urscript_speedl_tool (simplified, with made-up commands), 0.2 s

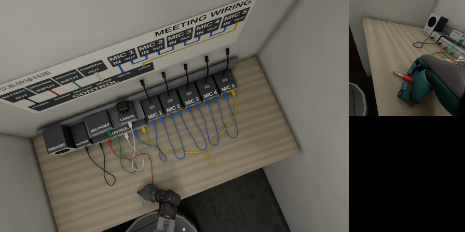R -155 1408 -191, -16 94 -30, -89 -1 46, 9, tips 18 28 104, 18 67 105, 6 36 87, -9 31 78, -18 32 70. Base. Camera 1404, 0 98 18, 100 0 0

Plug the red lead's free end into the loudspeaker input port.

speedl(in_tool([0.000, 0.000, 0.000, 0.00, 0.00, 0.00]), a=5)
rq_move(238)
set_thumb([0.000, 0.018, -0.001])
set_index([0.004, -0.013, -0.002])
set_middle([0.000, 0.005, -0.001])
set_ring([0.000, 0.000, 0.000])
set_little([0.000, 0.000, 0.000])
set_base([0.000, 0.000, 0.00])
